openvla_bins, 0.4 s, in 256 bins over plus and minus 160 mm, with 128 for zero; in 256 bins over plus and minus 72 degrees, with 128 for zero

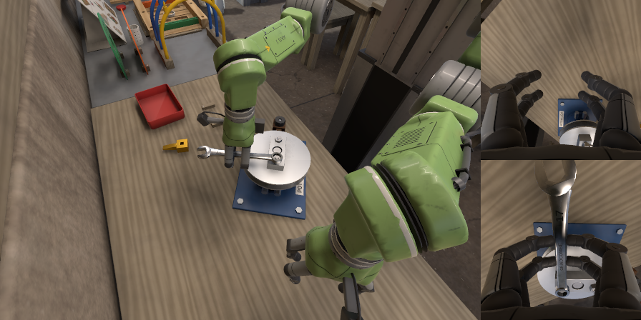R -2 -6 608, 0 59 81, 12 -80 59, 12, tips 18 -14 129, 18 14 130, -18 14 129, -18 -13 129. L 135 189 408, 0 60 80, -98 -14 11, 62, tips 18 39 147, 18 -39 146, -18 -39 146, -18 39 146. Base. Camera 1416, 0 -60 -80

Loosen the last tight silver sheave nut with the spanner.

129 144 117 128 111 106 1 128 128 128 128 127 128 128 128 128 128 128 128 128 127 128 128 128 128 125 128 128 128 128 128 128 128 128 128 128 128 128 128 128 128
